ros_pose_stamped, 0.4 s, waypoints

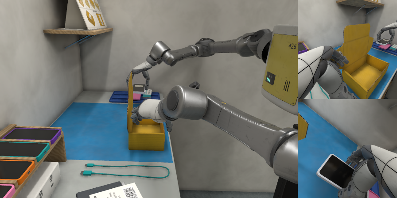R 650 -366 976, 1 -1 -100, 100 1 1, 66, tips 12 10 134, 25 92 135, 6 92 135, -11 92 132. L 567 96 1001, -14 -59 -80, -90 41 -15, 91, tips 10 2 134, 25 -105 135, 7 -105 135, -12 -105 131. Base. Camera 591 745 1316, 0 -94 -34, -100 -1 3
right_pose: {position: {x: 0.6501, y: -0.3665, z: 0.9759}, orientation: {x: 0.704, y: 0.710, z: 0.001, w: 0.007}}
right_gripper: {position: 0.0662}
right_thumb: {thumb_x: 0.0118, thumb_y: 0.0095, thumb_z: 0.1341}
right_index: {index_x: 0.0252, index_y: 0.0917, index_z: 0.1354}
right_middle: {middle_x: 0.0064, middle_y: 0.0922, middle_z: 0.1352}
right_ring: {ring_x: -0.0112, ring_y: 0.0924, ring_z: 0.1317}
left_pose: {position: {x: 0.5674, y: 0.0959, z: 1.0007}, orientation: {x: 0.493, y: -0.809, z: 0.228, w: 0.224}}
left_gripper: {position: 0.0911}
left_thumb: {thumb_x: 0.0099, thumb_y: 0.0024, thumb_z: 0.1337}
left_index: {index_x: 0.0247, index_y: -0.1047, index_z: 0.1355}
left_middle: {middle_x: 0.0067, middle_y: -0.1051, middle_z: 0.1348}
left_ring: {ring_x: -0.0116, ring_y: -0.1055, ring_z: 0.1315}
base: {forward: 0.0000, left: 0.0000, turn_left: 0.000}

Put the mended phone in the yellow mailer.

right_pose: {position: {x: 0.5686, y: -0.2233, z: 0.9735}, orientation: {x: 0.700, y: 0.715, z: 0.001, w: 0.001}}
right_gripper: {position: 0.0515}
right_thumb: {thumb_x: 0.0128, thumb_y: 0.0415, thumb_z: 0.1291}
right_index: {index_x: 0.0240, index_y: 0.0735, index_z: 0.1336}
right_middle: {middle_x: 0.0062, middle_y: 0.0820, middle_z: 0.1335}
right_ring: {ring_x: -0.0112, ring_y: 0.0888, ring_z: 0.1316}
left_pose: {position: {x: 0.5674, y: 0.0964, z: 1.0008}, orientation: {x: 0.493, y: -0.809, z: 0.228, w: 0.223}}
left_gripper: {position: 0.0921}
left_thumb: {thumb_x: 0.0098, thumb_y: 0.0022, thumb_z: 0.1336}
left_index: {index_x: 0.0247, index_y: -0.1043, index_z: 0.1354}
left_middle: {middle_x: 0.0070, middle_y: -0.1052, middle_z: 0.1349}
left_ring: {ring_x: -0.0115, ring_y: -0.1049, ring_z: 0.1314}
